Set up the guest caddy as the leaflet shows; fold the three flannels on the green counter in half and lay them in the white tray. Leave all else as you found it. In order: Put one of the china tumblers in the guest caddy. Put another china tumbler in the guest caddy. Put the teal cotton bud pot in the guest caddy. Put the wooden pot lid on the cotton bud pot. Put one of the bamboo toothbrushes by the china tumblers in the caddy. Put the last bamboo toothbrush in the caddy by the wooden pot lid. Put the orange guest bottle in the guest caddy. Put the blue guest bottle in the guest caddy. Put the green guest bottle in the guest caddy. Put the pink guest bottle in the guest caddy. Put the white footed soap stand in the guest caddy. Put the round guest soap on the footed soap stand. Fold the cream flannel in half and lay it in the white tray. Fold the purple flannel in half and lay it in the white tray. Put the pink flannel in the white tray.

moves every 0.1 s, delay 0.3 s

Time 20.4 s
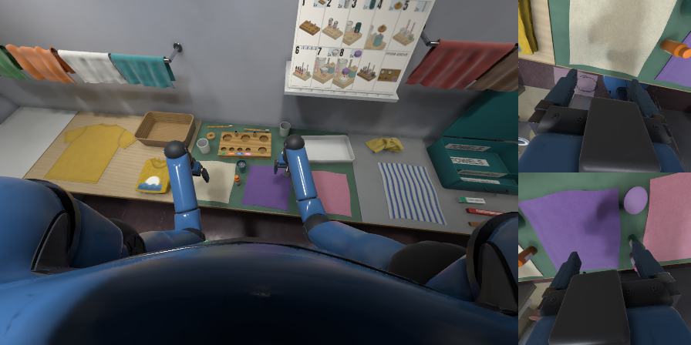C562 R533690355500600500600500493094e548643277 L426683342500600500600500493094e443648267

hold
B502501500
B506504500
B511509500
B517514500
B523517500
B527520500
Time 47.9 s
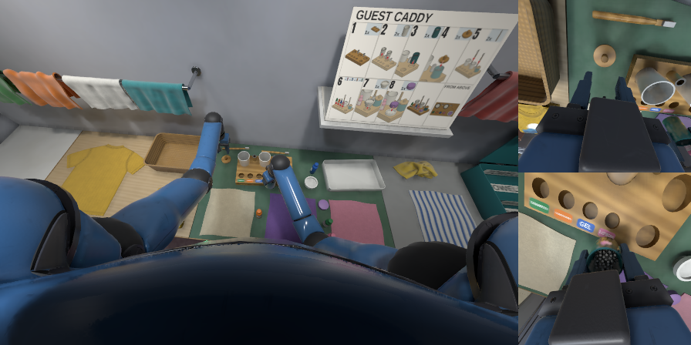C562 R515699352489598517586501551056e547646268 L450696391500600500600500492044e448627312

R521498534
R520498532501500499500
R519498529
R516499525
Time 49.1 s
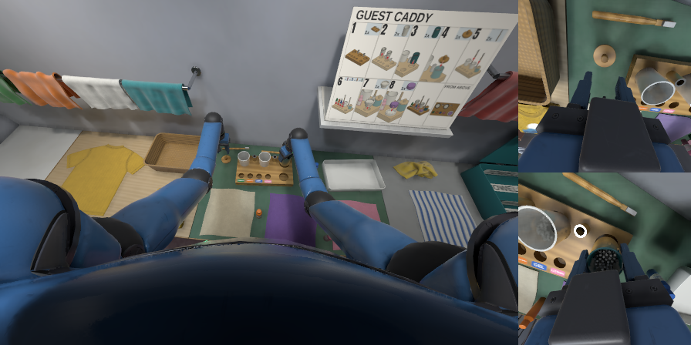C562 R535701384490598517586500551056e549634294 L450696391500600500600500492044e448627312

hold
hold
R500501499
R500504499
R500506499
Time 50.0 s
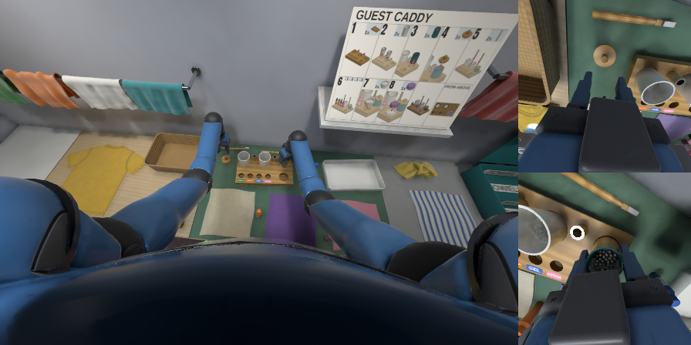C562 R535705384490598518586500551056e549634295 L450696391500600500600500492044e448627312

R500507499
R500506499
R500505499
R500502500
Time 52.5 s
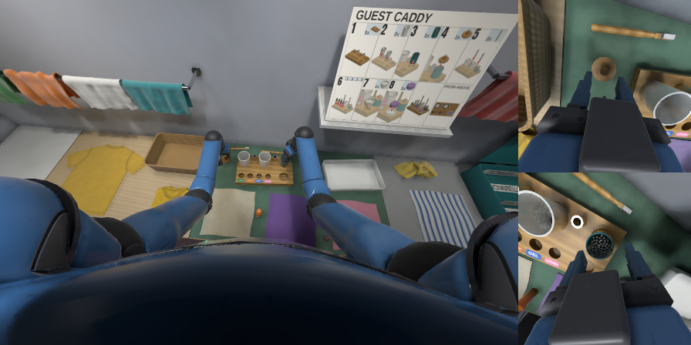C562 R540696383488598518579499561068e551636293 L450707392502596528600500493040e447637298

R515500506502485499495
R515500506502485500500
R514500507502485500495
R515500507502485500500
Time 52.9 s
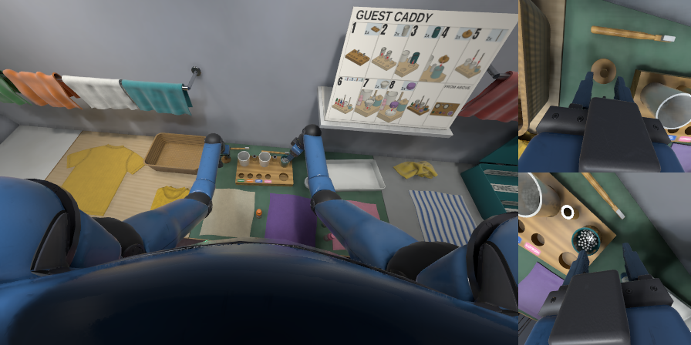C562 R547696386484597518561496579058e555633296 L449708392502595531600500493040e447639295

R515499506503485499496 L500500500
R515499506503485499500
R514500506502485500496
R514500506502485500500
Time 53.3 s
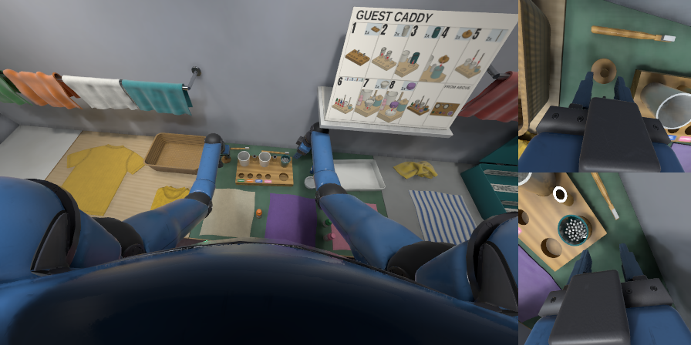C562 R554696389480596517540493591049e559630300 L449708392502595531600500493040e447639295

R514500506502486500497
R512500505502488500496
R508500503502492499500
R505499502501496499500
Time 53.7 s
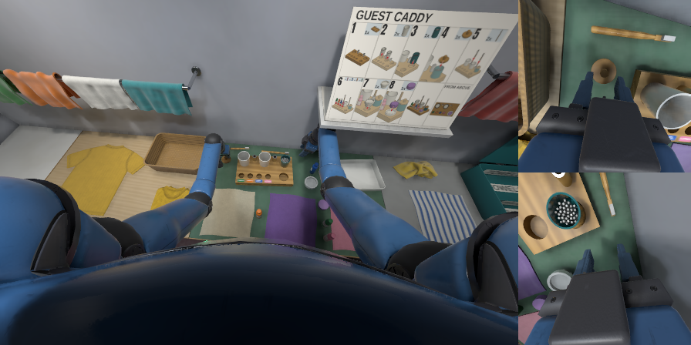C562 R560696392476596515518489598042e563625306 L449708392502595531600500493040e447639295

R502499501500498500500
hold
hold
hold
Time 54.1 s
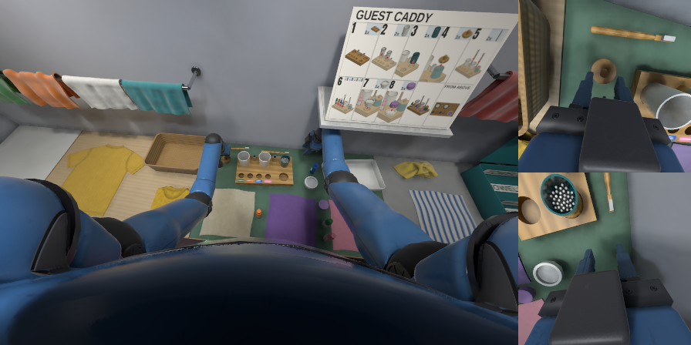C562 R563696393475596514510488599041e564623308 L449708392502595531600500493040e447639295

hold
R500499499e499506498 Le500504499
Re499510497
Re499511497 Le500509498
Re499511498 Le500510498
Re499514498 L500499500e500513498
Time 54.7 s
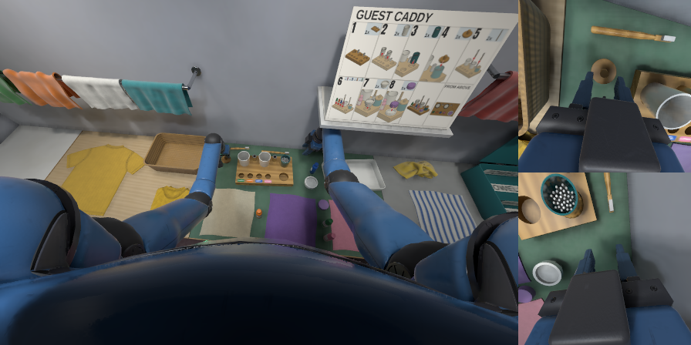C562 R563696393475596514510488599041e564623307 L449707392502595531600500493040e447639295

R500499500e499516498 Le500515498
Re499518498 Le500517498
Re500519498 Le500518499
Re500519499 Le500519499
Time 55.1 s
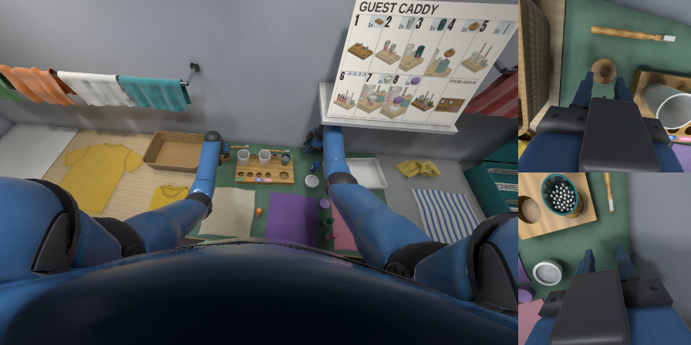C562 R563691393475596514510488599041e564624306 L449703392502595531600500493040e447639295

Re500519500 Le500519500
Re500520500 Le500520501
Re500520501 Le500520501
Re500519501 Le500520502
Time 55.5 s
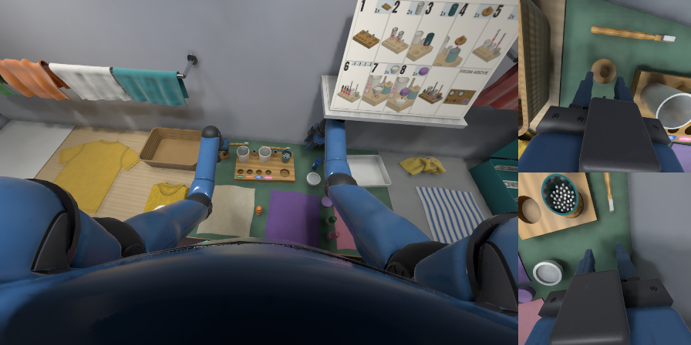C562 R563683393475596514510488599041e564625306 L449695392502595531600500493040e447639294

Re500519502 Le500519502
Re500518502 Le500519503
Re500518503 Le500518503
Re500517503 Le500518504
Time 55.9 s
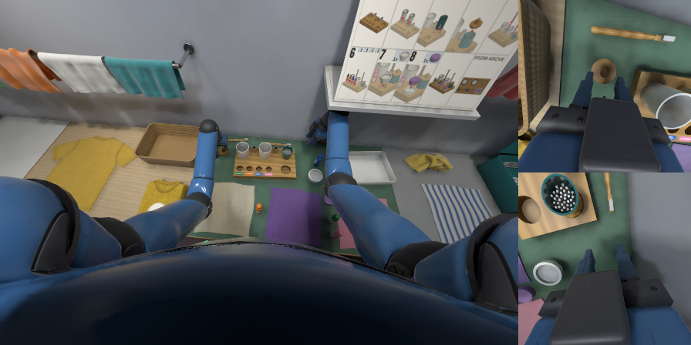C562 R563673393475596514510488599041e564626306 L449684392502595531600500493040e447640295

Re500517503 Le500518504
Re500516504 Le500518505
Re500515504 Le500516505
R500500500e500513503 Le500514504
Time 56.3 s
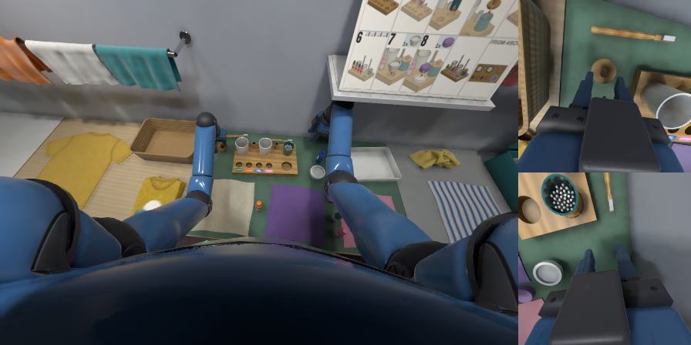C562 R563665393475596514510488599041e564624307 L449676392502595531600500493040e447638296

Re500511503 L500500500e500512504
Re500509503 Le500510503
Re500507502 L500500500e500508502
Le500506502
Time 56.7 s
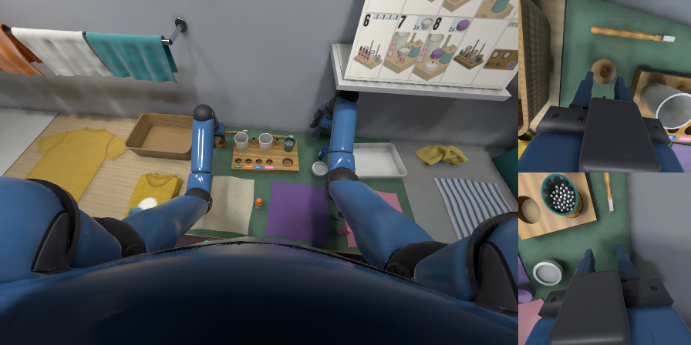C562 R563657393475596514510488599041e565622309 L449668392502595531600500493040e447637298

R499501500
hold
R500500500
hold
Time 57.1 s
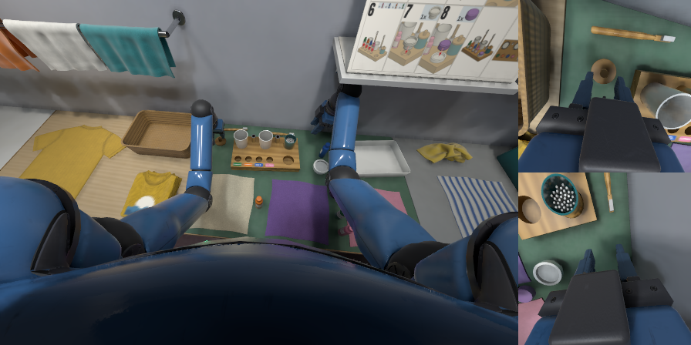C562 R563652393475596514510488599041e565621310 L449664392502595531600500493040e447636299

hold
L500503500
L500507501500500500496
L500511503
L500514505500500499495
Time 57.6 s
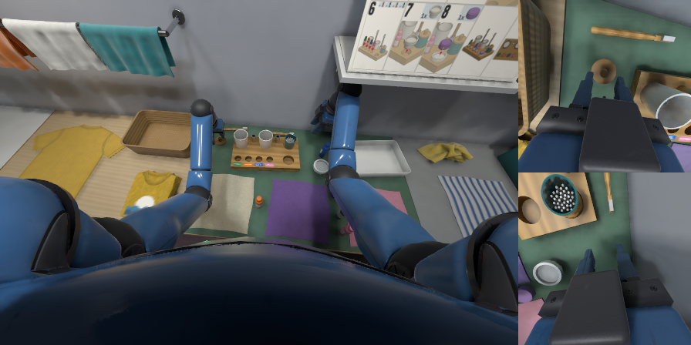C562 R563652393475596514510488599041e565621310 L449664392502595531600500493040e447636299

L500516505
L500516504501500500497
L500512503
L500507502
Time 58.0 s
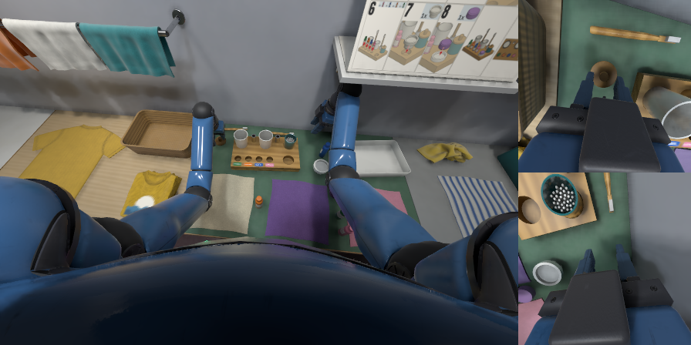C562 R563652393475596514510488599041e565621310 L450669394503595530600499493035e447636300

hold
hold
L500500500500500500495
hold
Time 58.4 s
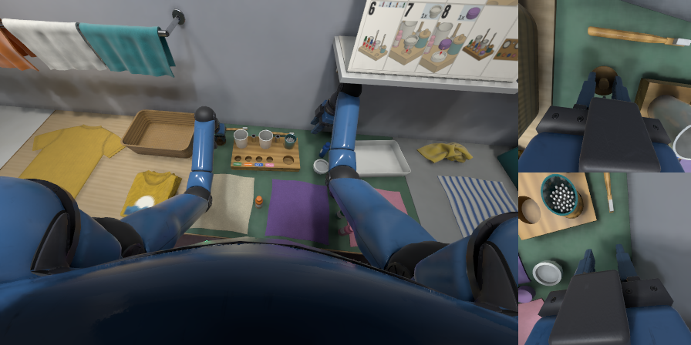C562 R563652393475596514510488599041e565621310 L450674395502595531600500493032e447636299

L500499500500500500495
hold
L500500500500500500495
hold
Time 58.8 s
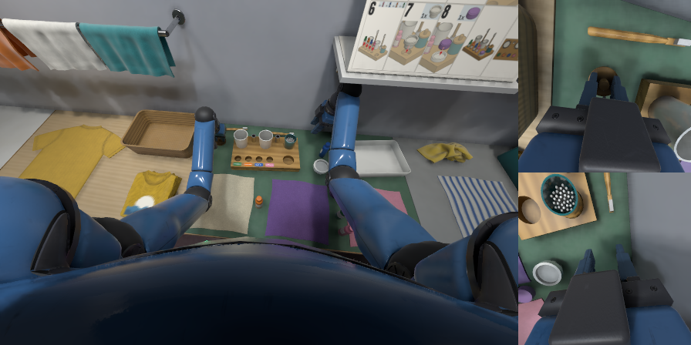C562 R563652393475596514510488599041e565621310 L450674395502595531600500493022e447636299

L500500500500500500495
hold
L500500499500500500495
hold
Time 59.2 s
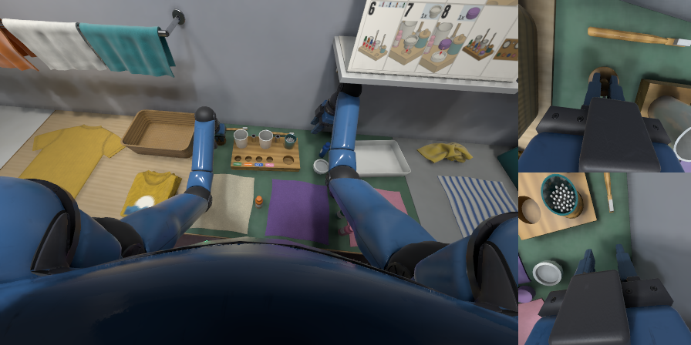C562 R563652393475596514510488599041e565621310 L450674395502595531600500493018e447636299

L500500500500500500504
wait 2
L500497500
L500493500
L500487500
L500481499
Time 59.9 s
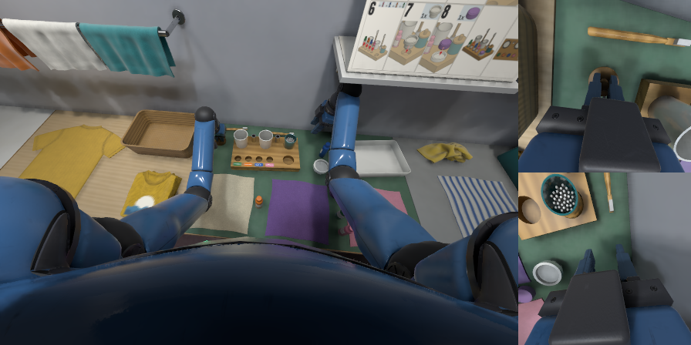C562 R563652393475596514510488599041e565621310 L450674395502595531600500493016e447636299

L500475500
L500470500
L501467500
L502467500
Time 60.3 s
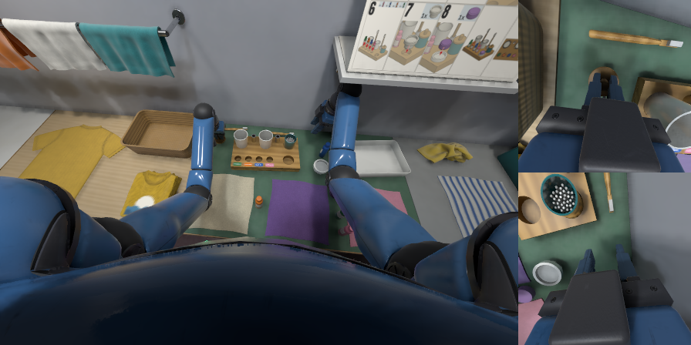C562 R563652393475596514510488599041e565621310 L450667395502595531600500493016e447635301

L505469499
L510475497
L517481496
L523487494
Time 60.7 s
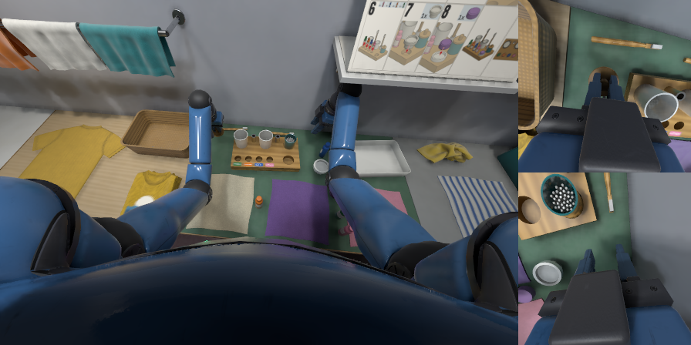C562 R563652393475596514510488599041e565621310 L450653395502595531600500493016e448632306

L529491493
L535494492
L540496491500501500500
L543497491
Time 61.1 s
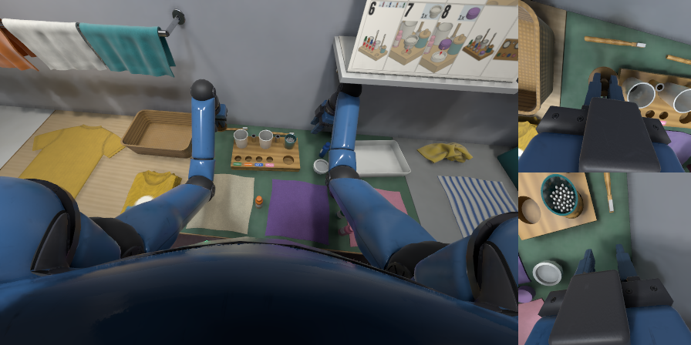C562 R563652393475596514510488599041e565621310 L459645393502595531600500493016e452631307

L544498492500503500500
L543499494500504499500
L544499494500505499500
L544499494500505500500
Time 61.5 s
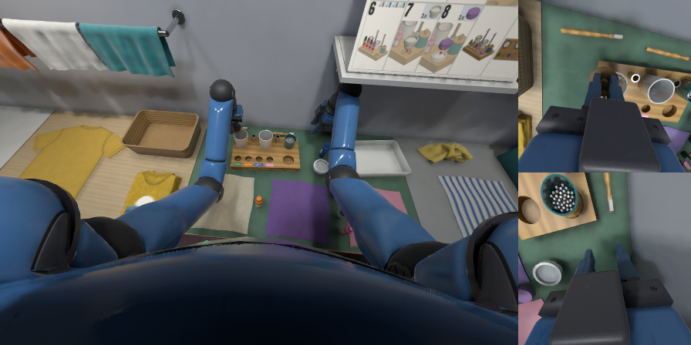C562 R563652393475596514510488599041e565621310 L474644390502595531600500492016e458631306

L544500494500505500500
L544500495500505500500
L544500495500506500500
L544501495500505499500
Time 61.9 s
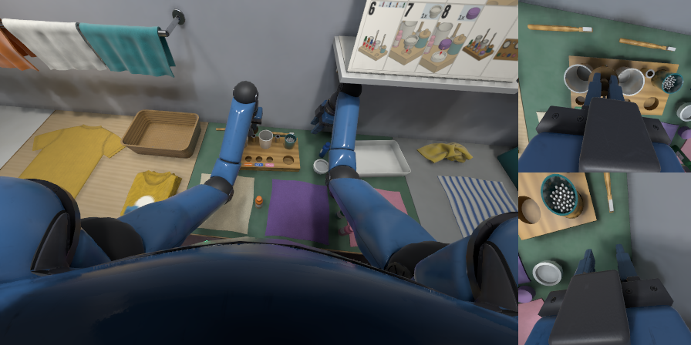C562 R563652393475596514510488599041e565621310 L494643387505595531599500485016e467629305

L543502497500504499500
L541504498500504500500
L536505498
L531506499500502499500
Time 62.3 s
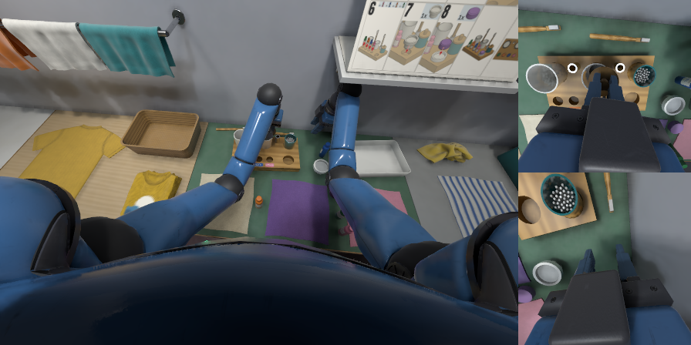C562 R563652393475596514510488599041e565621310 L514644385507595530597500478016e476626306

L525505500
L519504499501501500500
L512505499
L507508500
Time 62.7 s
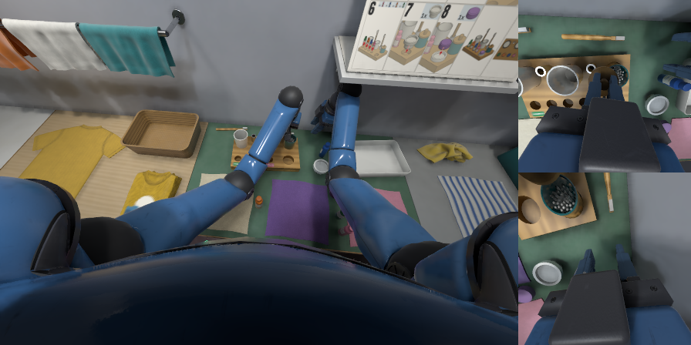C562 R563652393475596514510488599041e565621310 L530646384508595529596500474016e483621306

L502508500
L500506500
hold
hold
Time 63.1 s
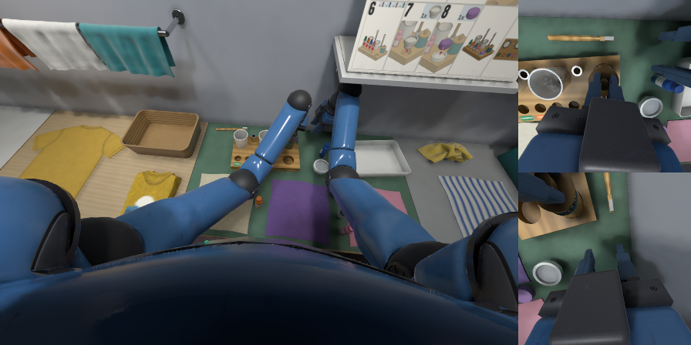C562 R563652393475596514510488599041e565621310 L537650384508595530596500473016e486620306

L500500499
hold
hold
L500501500
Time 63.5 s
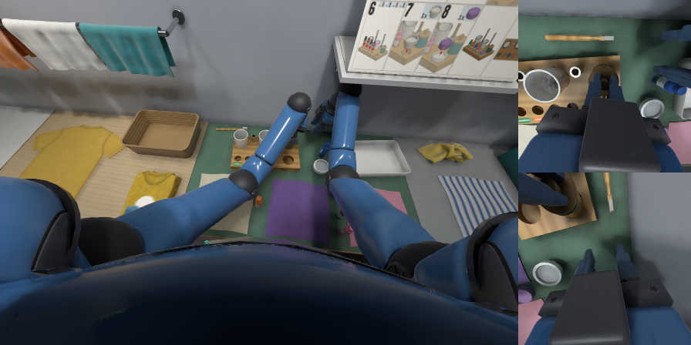C562 R563652393475596514510488599041e565621310 L537651384509595530596500473016e486620306

L500503499
L500504499
L500504499
L500505500
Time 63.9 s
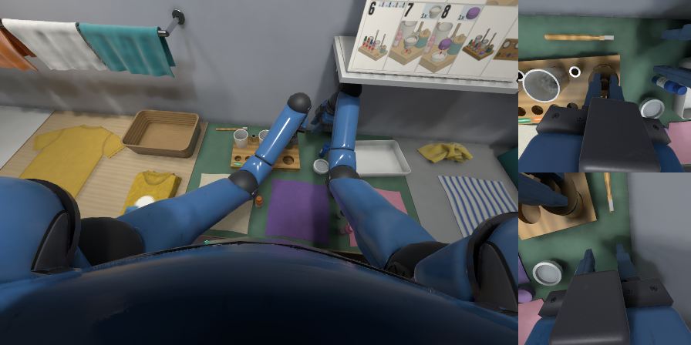C562 R563652393475596514510488599041e565621310 L537651384509595530596500473016e486620306

L500505500
L500504500
L500503500
hold
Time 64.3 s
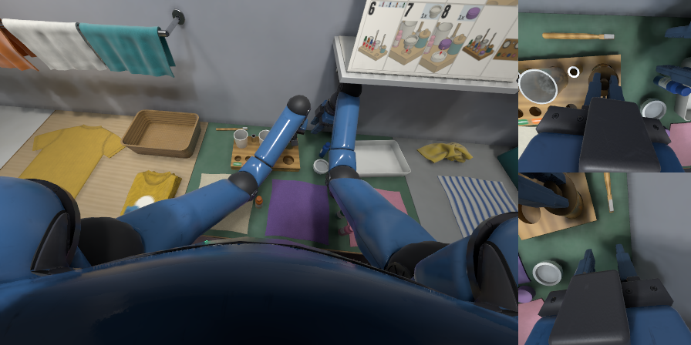C562 R563652393475596514510488599041e565621310 L537654384508595530596500473016e486621305

hold
hold
L500503500499500500514
hold
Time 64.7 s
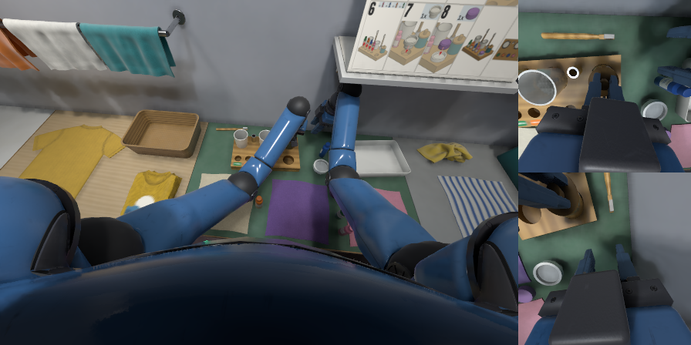C562 R563652393475596514510488599041e565621310 L537654384509595530596500473016e486621305

R500500500
hold
hold
hold
L500500499
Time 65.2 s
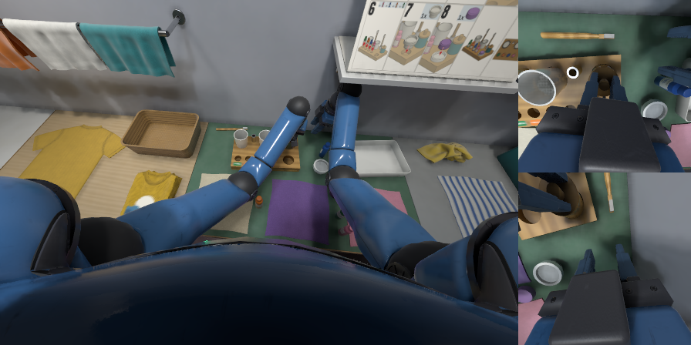C562 R563652393475596514510488599041e565621310 L537655384509595530596500473030e486621305

L500497499
L500491499
L500483499
L498480499
L495482499500497500500
